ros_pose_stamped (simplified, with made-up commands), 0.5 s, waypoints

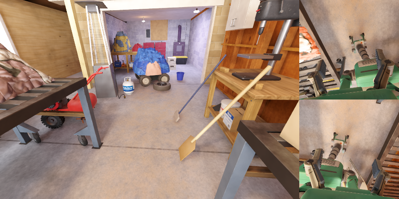R 433 -187 1459, 0 0 -100, 0 -100 0, 116. L 436 180 1471, 0 0 -100, 0 -100 0, 116. Base. Camera 576 -263 1344, 89 14 -43, 14 -99 -2
right_pose: {position: {x: 0.4330, y: -0.1871, z: 1.4588}, orientation: {x: -1.000, y: 0.000, z: 0.000, w: 0.000}}
right_gripper: {position: 0.1160}
left_pose: {position: {x: 0.4361, y: 0.1800, z: 1.4713}, orientation: {x: 1.000, y: 0.000, z: 0.000, w: 0.000}}
left_gripper: {position: 0.1160}
base: {forward: 0.0000, left: 0.0000, turn_left: 0.000}

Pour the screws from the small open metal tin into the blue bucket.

right_pose: {position: {x: 0.4350, y: -0.1870, z: 1.4577}, orientation: {x: -1.000, y: 0.000, z: 0.000, w: 0.000}}
left_pose: {position: {x: 0.4379, y: 0.1801, z: 1.4706}, orientation: {x: 1.000, y: 0.000, z: 0.000, w: 0.000}}
base: {forward: 0.0472, left: 0.0007, turn_left: 0.000}
